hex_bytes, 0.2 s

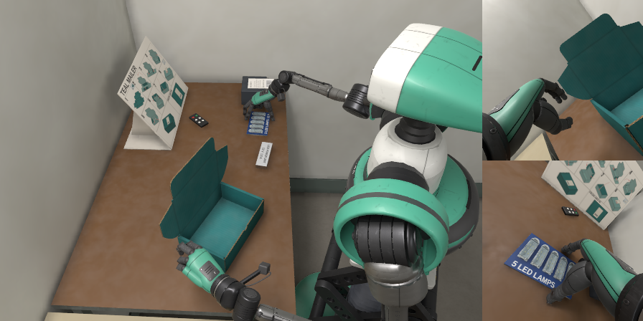R 58 1014 1270, -1 100 -1, -99 -1 14, 96, tips 15 -10 124, 24 102 126, 6 104 125, -10 40 66, -22 39 59. L -150 889 527, -52 69 49, 52 72 -46, 39, tips 15 -20 124, 24 -74 125, 7 -74 126, -10 -40 66, -21 -39 60. Base. Camera 1028, -1 71 71, 100 2 0

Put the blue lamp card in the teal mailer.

8037FC802800800800000800800800800800800800800800800800800800800800800800800800800800981800800800800800800800800800800800800800800800800800800
